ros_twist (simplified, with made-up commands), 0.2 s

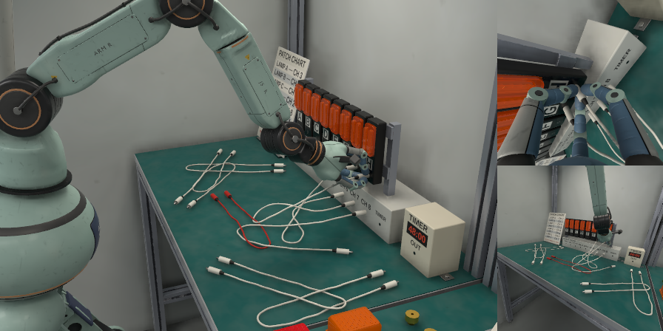R 683 -120 136, 85 5 -53, -53 13 -84, 6, tips 0 -12 143, 9 5 145, -10 6 145. Base. Camera 23 -1136 681, 32 86 -40, 94 -35 -2

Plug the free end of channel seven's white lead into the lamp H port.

twist: {linear: {x: -0.028, y: -0.004, z: 0.000}, angular: {x: 0.00, y: 0.00, z: 0.00}}
gripper: {position: 0.017}
thumb: {thumb_x: 0.000, thumb_y: 0.000, thumb_z: 0.000}
index: {index_x: -0.002, index_y: 0.008, index_z: 0.005}
middle: {middle_x: 0.000, middle_y: 0.000, middle_z: 0.000}
cmd_vel: {linear: {x: 0.002, y: 0.000}, angular: {z: 0.00}}
